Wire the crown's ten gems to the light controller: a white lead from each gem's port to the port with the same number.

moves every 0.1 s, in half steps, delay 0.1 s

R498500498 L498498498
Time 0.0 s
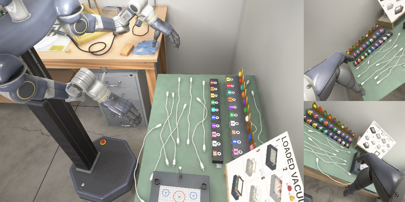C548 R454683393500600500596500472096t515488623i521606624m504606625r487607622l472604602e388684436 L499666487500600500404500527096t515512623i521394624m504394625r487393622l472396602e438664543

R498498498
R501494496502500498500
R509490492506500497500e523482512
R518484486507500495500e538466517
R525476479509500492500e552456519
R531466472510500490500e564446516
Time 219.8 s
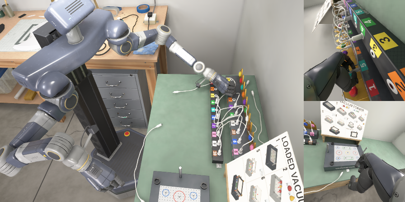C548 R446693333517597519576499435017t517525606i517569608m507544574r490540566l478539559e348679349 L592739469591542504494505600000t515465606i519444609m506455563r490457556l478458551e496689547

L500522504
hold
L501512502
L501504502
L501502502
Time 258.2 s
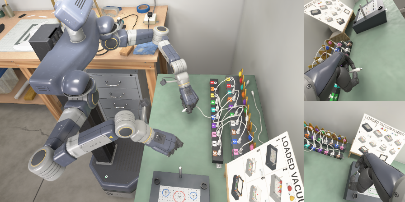C548 R496693363509597525595500469017t517525607i517569608m506543574r490540566l479539560e394668338 L525734443511599500462504592001t517466607i519445608m507455563r490457556l478458551e492681545

L552464590519514435500t502488494i502512493e471472563
L559474595517516435500e457492570
L565490599515516437500e443514575
L569504601511516439500t502490495i501510494e431534571
R498500502 L573516601511518443500t501493497i501507496r500500499e425550562
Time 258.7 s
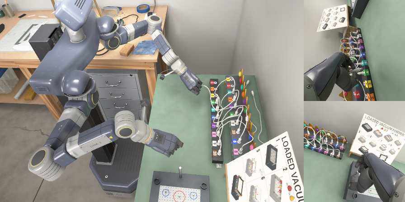C548 R496693363509597525595500469017t517525607i517569608m506543574r490540566l479539560e394668338 L543727468567574509479507597001t517466607i519445608m507455563r490457556l478458551e479681565

L580526592510516449500t501495497i501506497e434556541
L586532576506514458500
L578538542503510476500
L569540511500506492500
L550538494t500494497i501507496
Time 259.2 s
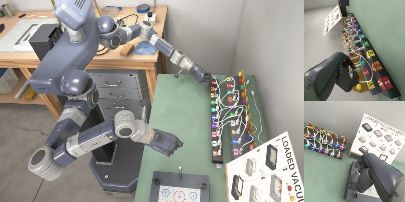C548 R496693363509597525595500469017t517525607i517569608m506543574r490540566l479539560e393668338 L566734487589546503494506600001t518466607i519445609m507455563r490457555l478458551e472692568

L530536495
L512524499t500495497i501506496
L500512500
L498506502
hold
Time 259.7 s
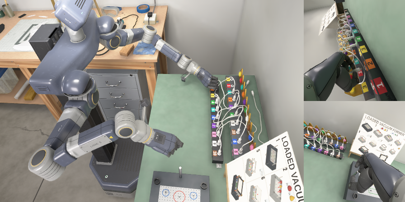C548 R495693363509597525595500469017t517525607i517569608m506543574r490540566l479539560e393668338 L572742486589546502494507600001t517466607i519445608m507455563r490457555l478458551e473696564

L498500500
hold
hold
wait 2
L498504502
L500508502
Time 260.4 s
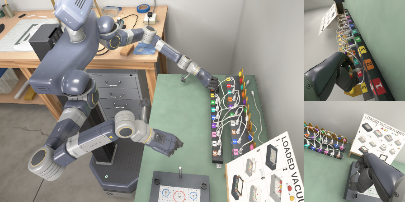C548 R496693363509597525595500469017t517525607i517569608m506543574r490540566l479539560e393668338 L572742486589546502494507600001t517466607i519445608m507455563r490457555l478458551e473696563

L500508502
L498504500
L496504500
L498504500
L498504502
